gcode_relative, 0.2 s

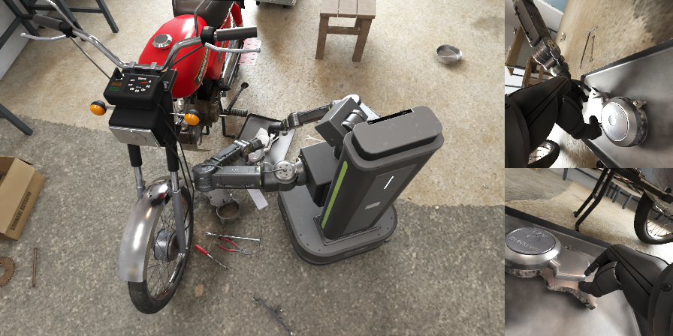R 520 125 61, -13 29 -95, 81 59 7, 5, tips 13 27 104, 13 53 106, 5 36 62, -8 34 56, -18 33 50. L 425 244 137, 39 7 -92, -18 98 0, 18, tips 14 -18 91, 14 -60 91, 5 -37 62, -8 -34 55, -17 -33 50. Base. Camera -435 403 1551, 47 -7 -88, -28 -96 -7

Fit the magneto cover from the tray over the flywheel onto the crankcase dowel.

T1 G91 G1 X-0.2 Y-0.3 Z19.7 A0.0 B0.0 C0.0 S5.6
